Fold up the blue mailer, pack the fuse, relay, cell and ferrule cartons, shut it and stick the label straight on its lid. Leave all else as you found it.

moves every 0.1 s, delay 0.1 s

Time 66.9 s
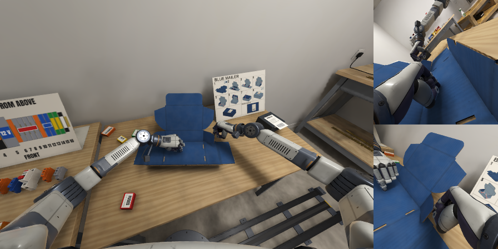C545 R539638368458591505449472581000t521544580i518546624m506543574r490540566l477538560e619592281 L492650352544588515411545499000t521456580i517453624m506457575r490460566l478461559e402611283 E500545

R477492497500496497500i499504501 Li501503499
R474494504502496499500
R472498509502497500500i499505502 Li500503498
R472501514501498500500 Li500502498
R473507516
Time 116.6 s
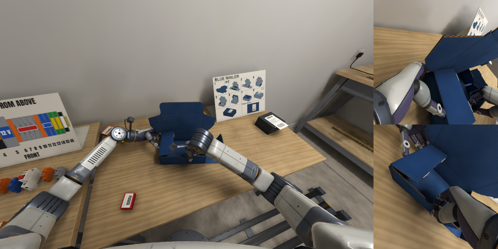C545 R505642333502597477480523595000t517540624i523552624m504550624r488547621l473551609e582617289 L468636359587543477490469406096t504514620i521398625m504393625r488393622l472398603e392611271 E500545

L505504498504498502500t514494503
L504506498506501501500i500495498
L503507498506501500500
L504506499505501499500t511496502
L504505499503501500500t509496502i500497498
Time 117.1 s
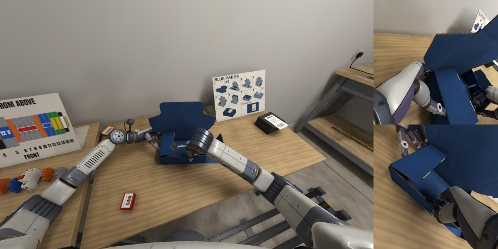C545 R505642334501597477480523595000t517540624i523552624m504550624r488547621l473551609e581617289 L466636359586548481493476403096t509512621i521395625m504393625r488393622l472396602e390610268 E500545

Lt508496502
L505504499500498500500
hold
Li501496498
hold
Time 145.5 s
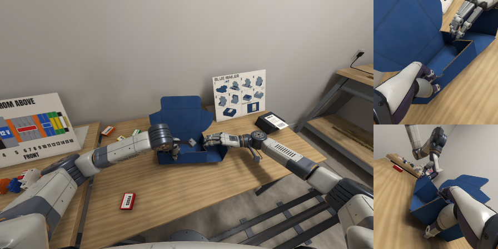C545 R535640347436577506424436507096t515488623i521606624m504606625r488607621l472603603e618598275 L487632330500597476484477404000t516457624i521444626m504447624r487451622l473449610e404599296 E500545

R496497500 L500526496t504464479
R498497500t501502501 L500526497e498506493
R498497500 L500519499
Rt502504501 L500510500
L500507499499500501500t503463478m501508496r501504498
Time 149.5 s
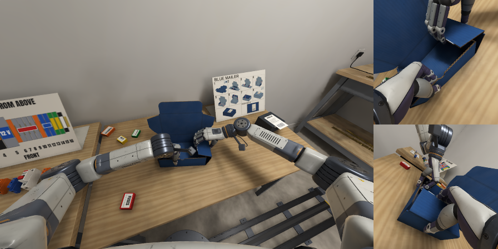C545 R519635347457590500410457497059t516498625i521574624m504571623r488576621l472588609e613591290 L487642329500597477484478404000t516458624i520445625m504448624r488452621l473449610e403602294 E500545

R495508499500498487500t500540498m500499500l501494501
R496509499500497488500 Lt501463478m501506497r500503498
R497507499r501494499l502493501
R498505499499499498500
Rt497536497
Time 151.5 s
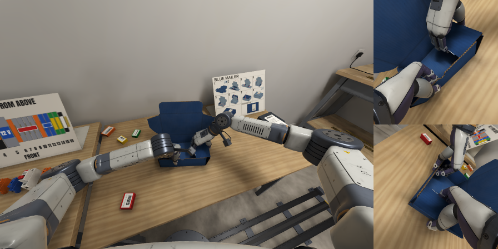C545 R521643348507600503401507490048t513510625i520577624m504570623r488573621l472587608e604576305 L487642329500597478484478404000t515458624i521445625m504448624r487452621l473449610e404602294 E500545

hold
Rr500500499l501492501
hold
R502508500
R504508500t500526498r500496499l500492502
R505508500
R505508500t500527498r500499500l500490502
Rr500502501l501491502
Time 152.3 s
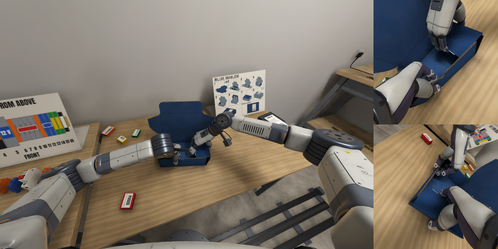C545 R521643347508600503401508489047t513512625i520577624m504570623r488573621l471587609e605576305 L488641329500597477484478404000t516458624i521445625m504448624r487452621l473449610e404602294 E500545

R507507501498499502500
R509506501497498510500i501479497r500499500
R510506501497498511500i501481498m500502501r500497500
R509506500499496506500
R507505501499496500500t500524497i500478497m500502500r499500500l501492501 Lt499463479m500506498
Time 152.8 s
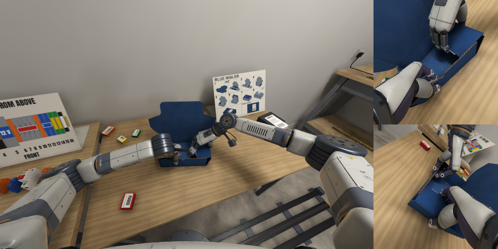C545 R522643347496600500401496487045t514516626i520581625m504571624r488574622l471587609e607579302 L488641329501597477484478404000t516458624i521445625m504447624r487451621l473449610e404602294 E500545

Rt499523497m500498499r500503500l501494501
hold
Ri501476497r500499500l502494501
Rm500503501r500494499l502493501
R505505501t498517498i501482498m500502500r500496499l501495501
R501504500500501498500t499506500i501494500m500501500r500501500l500498500
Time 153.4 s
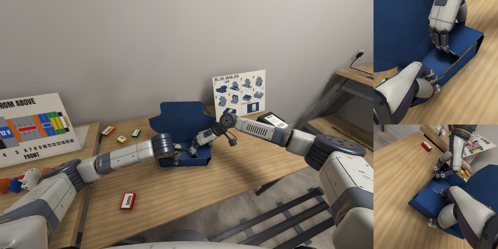C545 R522643347497600500401497485045t515517626i520581625m504571623r487574621l471587609e607580302 L488641329501597477483478404000t516458624i521445625m504448624r487451621l473449610e404602294 E500545

R497504499500503497500t500499500i500501500r500504501l500501500
R495502499500503498500t500497500i500503500m500502500r500506501l500503500
R494501500499502499500t500497500i500505500m500504500r500507500l500505500
R495499501499502500500t501484498i500516500m500517501r500515500l500511496
R496497501500502502500t501476497i501521499m500523502r500520500l500512494
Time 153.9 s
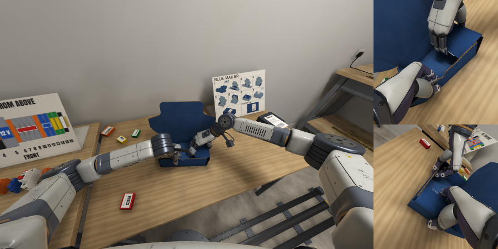C545 R520643346500600501401500489053t515512626i520586624m504574623r487580622l471592608e606579302 L488641329500597477484478404000t516458624i521445625m504448624r487451621l473449610e404602294 E500545

R497496501500503503500t501477496i501512500m500520501l501511494
R497496501500503502500t500485497i501501500l501507496
R497496502499503502500i501495501l501501500
R496496502500502502500t500499500l500499501
R497496502500502503500t500504501
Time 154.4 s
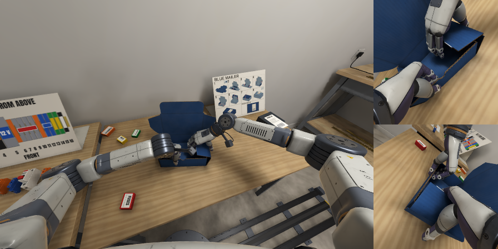C545 R518641347496600500400496494096t515483621i521600625m504599625r487599622l472606601e606579302 L488641329500597477484478404000t516458624i521445625m504448624r487451621l473449610e404602294 E500545

R497495502500502505500t500507502
R498494502499503507500t500508502
R498493501499503509500t499507502l500499500
R499492502500502512500t500507502
R500492502500502515500t500506502e510510486
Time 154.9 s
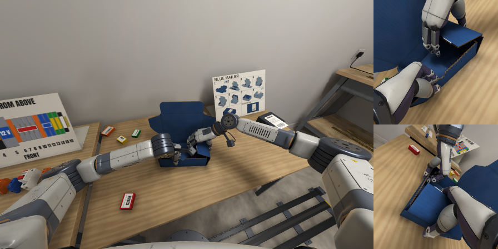C545 R517638347486599500401486498094t515490623i521599625m504599625r487599622l472604602e609581299 L488641329500597477484478404000t516458624i521445625m504448624r487451621l473449610e404602294 E500545

R502492502500502517500t500506502l500502499
R504492502500503519500t500506502
R505493502500503520500t500507501l499503498
R506494502500503519500t500507501
R506495501500502518500
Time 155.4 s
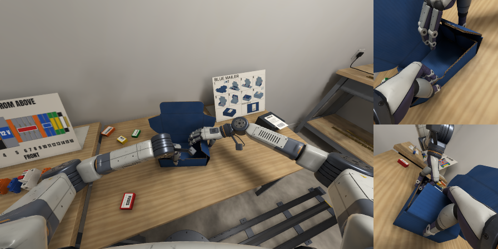C545 R517633348456590502410456501092t515492624i521599625m504599625r487599622l472604602e613589290 L488642329500597477484478404000t515458624i521445625m504448624r487451621l473449610e404602294 E500545

R506496501500502517500t500509502
R506497501500501516500
R504497501500501514500t500511502e497515490
R501499500499500509500t500512502l499503498e497509495
R499500500499500504500t500513503
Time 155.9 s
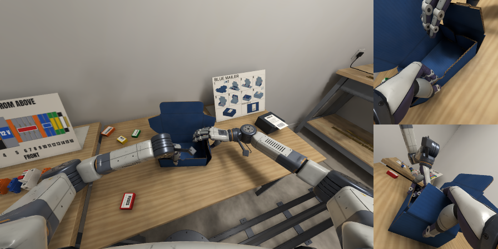C545 R520630348432573505427432503094t515490623i521599625m504599625r487599622l472603603e614599281 L488641329500597477484478404000t515458624i521445625m504448624r487451621l473449610e403602294 E500545

Rt500514503
Rt500515503l499503498
Rt500516503
R497500500t500511503i500503500m500506500r500505500
R496497500499499499500 Lt498463478m501506497r501502500
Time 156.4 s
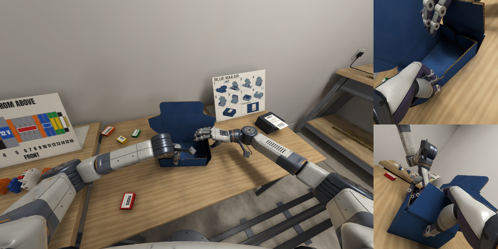C545 R521630348430571505429430503093t515491624i521599625m504599625r487599622l472605602e613600281 L488641329500597477484478404000t515458624i521445625m504448624r487451621l473449610e403602294 E500545

R495494500i500504499l499502499
R494492501t500510502i500502500m500501500
R495492501t500507501 L498507499
R498494500t500502500l500499500
R500497500500500501500t501500500l501497502
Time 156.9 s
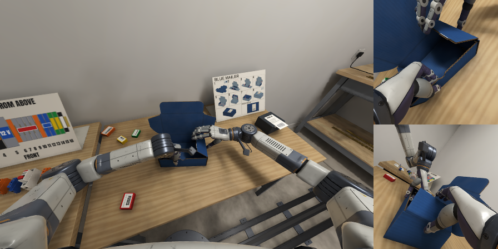C545 R519627348430572504428430503092t515497626i521604625m504604625r487604622l471606601e614598282 L488641329500597477484478404000t515458624i521445625m505447624r488451621l473449610e404602294 E500545

R500499501t501499500
R499500501t501498500
Rt501498499
Rt501498499
Rt501497499
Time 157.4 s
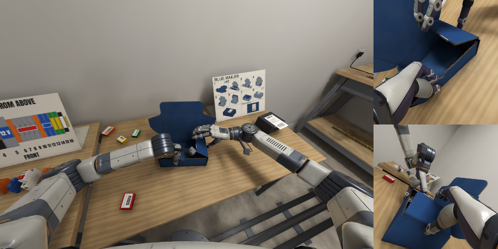C545 R519626348430571504429430503096t515494625i521604625m504604625r487604622l472604603e614598281 L488641329500597477484478404000t515458624i521445625m505447624r488451621l473449610e404602294 E500545

hold
Rt501498499
R499502501
Rt501501500 Lr500503499
Rt501503500
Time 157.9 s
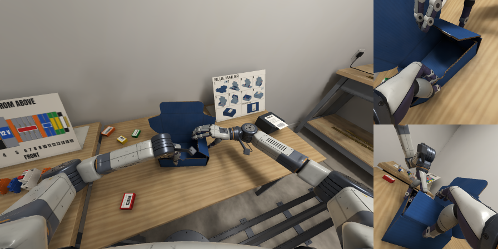C545 R519626348430571504429430503096t515489623i521604625m504604625r487604622l472603603e614598282 L488641329500597477484478404000t515458624i521445625m505447624r488451621l473449610e404602294 E500545

Rt501504501
Rt501505501
Rt501504501
hold
hold
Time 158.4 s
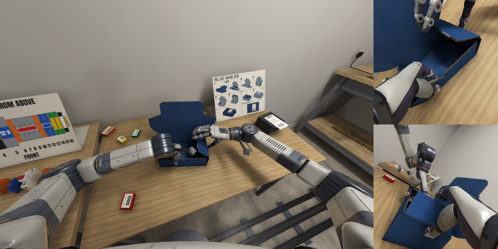C545 R519626348430571504429430503096t515491623i521604625m504604625r487604622l472603603e614598281 L488641329500597477484478404000t515458624i521445625m505448624r487452622l473449610e404602294 E500545

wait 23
Rt500502500
hold
R501501501500500503500t500507502i500490500m500490500r500492500l500493504
R505502501500500509500t500506502i500488500m500487500r500489500l500491504
R509503501500500514500i500488500m500488500r500489499l500491504e489524487
R509504501500500514500t499502500i500488500m500488500r500489499l500493503e484528486
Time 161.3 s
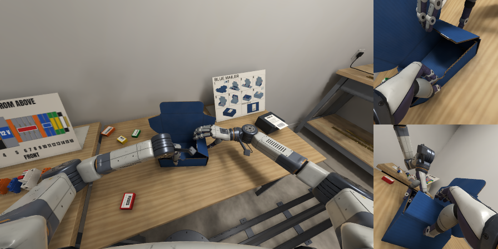C545 R520626348426567504433426503086t516494624i521594625m504596625r487597622l472597606e613601280 L488641329500597477484478404000t515458624i521445625m505447624r487452622l473449610e404602294 E500545

R506505501501500511500i500487500m500488500r500489500l500485502e485523489
R503504501i500488500m500488500r500487500l500485502e489514493
R501504500t500505501i500501500m500501500r500494500l500494500e493509496
R500505500499500499500t500510501i500502500m500504500e496505498
R499506501499500497500t501512501i500499500m500501500r500499500l500502500e498503500
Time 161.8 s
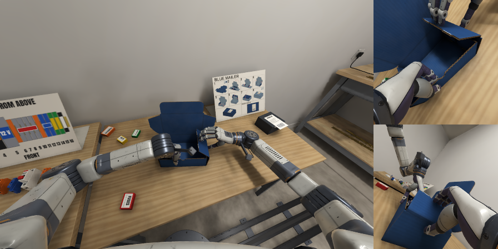C545 R523627348416555505445416502068t515496624i521578625m504580625r487581621l472580610e607610275 L488642329500597477484478404000t515458624i521445625m505447624r487452622l473449610e404602294 E500545

R499505502499500495500r500497500l500498500
R498505501500500493500t501506500m500497500l500497500
R497505501500500491500t501506500i500497500m500496500r500496500l500495500 Lt498463479m500505498r501503498
R496506501499499489500t500506500i500496500r500496500l500496500
R496507501499499487500t500506500i500495500m500496500r500495500l500495500
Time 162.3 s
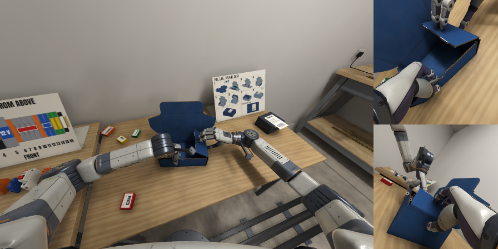C545 R523629348421562505438421503057t515508625i521578625m504581625r487577621l473579609e608609276 L488641329500597477484478404000t515458624i521445625m505447624r487452622l473449610e404602294 E500545

R496507501499498485500t500506499i500495499m500495499r500495500l500495500 Lr501505498
R496507500499498484500t500506499i500494499m500495499r500495500l500495500
R496507501500498483500t501505500i500494500m500495500r500495500l500495500
R496507501500498483500t501504500i500495500m500496500r500496500l500496500e504482515
R497507501500497483500t501504500i500495500m500496501r500496500l500496500e503481516
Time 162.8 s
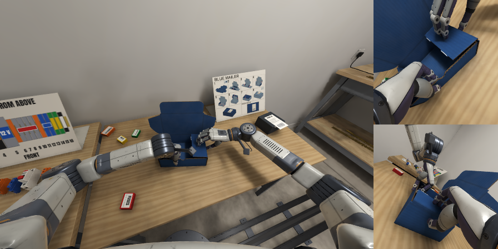C545 R522634348442581501419442501041t515517624i521571625m504573624r487569621l473571609e611602281 L488641329500597477484478404000t515458624i521445625m505447624r488452621l473449610e404602294 E500545

R496507500500498483500t500505499i500494499m500496500r500496500l500496500
R495507500500498484500t500505499m500496500r500496500l500496500
R496507500500498485500t500505499i500495499m500496499r500496500l500496500
R496507500500497485500m500497500r500499500
R495508500500497486500t500502500i500498500
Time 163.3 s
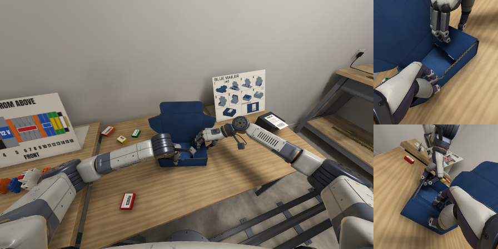C545 R521637347468595500405468498030t515521623i521565625m504567625r487563621l473565609e611594290 L488641329500597477484478404000t515458624i521445625m505447624r488452621l473449610e404602294 E500545

R495508500500498488500t500500501i500500501l500499500
R497506500500499493500t500500501
Rt500500501
Rm500501500
hold
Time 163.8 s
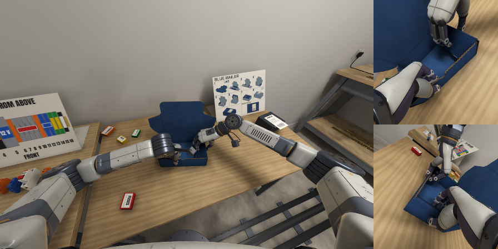C545 R521639347485599500401485495030t515519624i521564625m504565625r487563621l473563609e608590294 L488641329500597477484478404000t515458624i521445625m505447624r488452621l473449610e404602294 E500545

R500502501t500503499
R502504501500499497500t501511498i500496499m500498500r500499500
R506507501500499493500
R505509501500498491500t501512498i500493498m500495499l500497500
R503509501501498490500t501509498i499491498m500495499r500499500
R501508501501498490500t500507499i499490498m500495499l500496500
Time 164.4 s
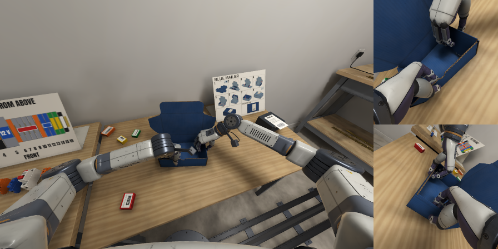C545 R522641347492600500401492493020t515528623i521563625m504564625r487562621l473562609e607589296 L488641329500597477484478404000t515458624i521445625m505447624r488452621l473449610e404602294 E500545

R500509500501498490500t500508498i499490497r500498500
R501510500500498491500t500509498i500490497m500497499
R501510501500499494500t500510498r500498499e495496506
R502508501499499501500t501511497m500498500r501498499
R504506500498498509500t501513496i500492498m500496499l500498500
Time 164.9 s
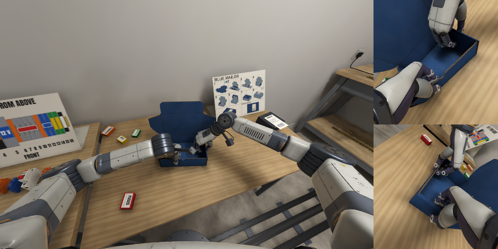C545 R523643347507600502401507490013t515530623i521558624m504559624r487560621l473558609e604587300 L488641329500597477484478404000t515458624i521445625m505447624r488452621l473449610e404602294 E500545

R504506500498497510500t501515496i499491498
R502507500499496505500t501515496i499489497m500496499
R501507500500496501500t501516496i499487496m500495499l500498500
Rt501517495i500485495m500493498l500498500
Rt501519494i500484495m500493498l500498500
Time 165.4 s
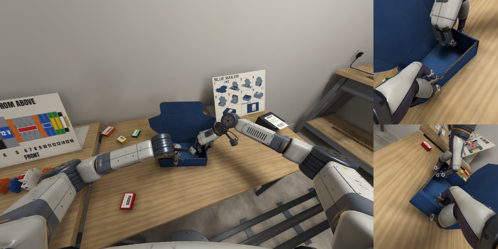C545 R523643347497600500401497485010t515532623i521558625m504557624r488559620l473556609e606588298 L488642329500597478484478404000t515458624i521445625m505447624r488452621l473449610e404602294 E500545

hold
Rt501521493i498484494m501494497r500499500
hold
Rt501523492i498484493m500494497
Lt498480492i499513495m500503499r500502499
